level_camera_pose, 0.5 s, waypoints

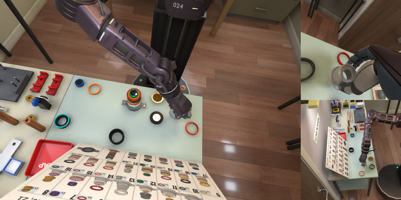R 143 543 237, 0 100 0, 84 0 -55, 36, tips 12 14 105, 20 62 105, 5 62 105, -8 33 49, -18 33 44. Base. Camera 621, 7 89 45, 100 -8 0
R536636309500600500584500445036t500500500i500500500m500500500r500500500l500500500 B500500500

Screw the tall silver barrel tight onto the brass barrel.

R525623312500600499600500503021t501519496i499490498m500491497r500501498l500501499
